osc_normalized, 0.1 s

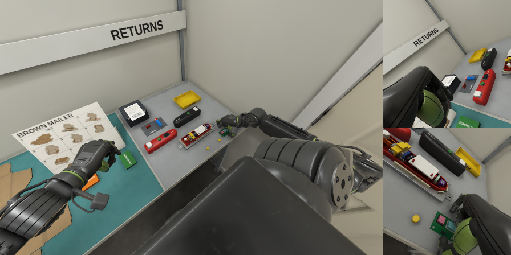R 313 -462 -2, 0 1 -100, 100 1 0, 32, tips 15 16 109, 16 81 108, 7 44 69, -10 42 60, -22 40 55. L 405 15 180, 34 -35 -88, -63 61 -48, 0, tips 21 -44 80, 17 -47 124, 6 -44 74, -10 -40 66, -22 -38 60. Base. Head -39 52. Camera 80 -47 594, 49 -39 -78, -62 -78 0

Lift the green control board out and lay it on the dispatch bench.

[0.002, -0.002, 0.076, 0.000, 0.000, 0.000, 0.22, -0.003, -0.010, 0.003, 0.000, 0.000, 0.000, 0.000, -0.006, 0.002, 0.000, 0.000, 0.000, 0.000, 0.000, 0.000, 0.000, -0.003, 0.000, 0.000, 0.000, 0.000, 1.00, 0.000, 0.000, 0.000, 0.000, 0.000, 0.000, 0.000, 0.000, 0.000, 0.000, 0.000, 0.000, 0.000, 0.000, 0.000, 0.000, 0.000, 0.000, 0.000, 0.000]
